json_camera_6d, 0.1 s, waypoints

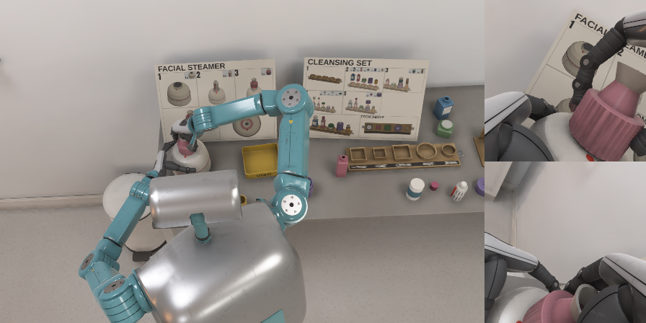R -189 -60 1806, 6 55 83, -79 -48 38, 53, tips 15 13 124, 21 81 125, 4 80 125. L -196 -20 1857, 86 -19 48, 45 73 -51, 96, tips 16 20 119, 22 -114 119, 5 -116 120. Base. Camera 1604, -5 -55 -83
{"right": {"position": [-0.189, -0.060, 1.806], "rotation": [-0.612, 0.678, -0.407, -0.789, -0.483, 0.381], "gripper": 0.053, "thumb": [0.015, 0.013, 0.124], "index": [0.021, 0.081, 0.125], "middle": [0.004, 0.080, 0.125]}, "left": {"position": [-0.196, -0.020, 1.857], "rotation": [0.256, -0.653, -0.713, 0.446, 0.734, -0.512], "gripper": 0.096, "thumb": [0.016, 0.020, 0.119], "index": [0.022, -0.114, 0.119], "middle": [0.005, -0.116, 0.120]}, "base": [0.000, 0.000, 0.000]}

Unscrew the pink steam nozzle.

{"right": {"position": [-0.191, -0.060, 1.807], "rotation": [-0.196, 0.824, -0.532, -0.979, -0.135, 0.151], "gripper": 0.038, "thumb": [0.016, 0.038, 0.119], "index": [0.021, 0.063, 0.122], "middle": [0.005, 0.072, 0.123]}, "left": {"position": [-0.195, -0.019, 1.858], "rotation": [0.257, -0.654, -0.712, 0.447, 0.733, -0.512], "gripper": 0.096, "thumb": [0.013, -0.008, 0.124], "index": [0.021, -0.097, 0.125], "middle": [0.004, -0.100, 0.124]}, "base": [0.000, 0.000, 0.000]}
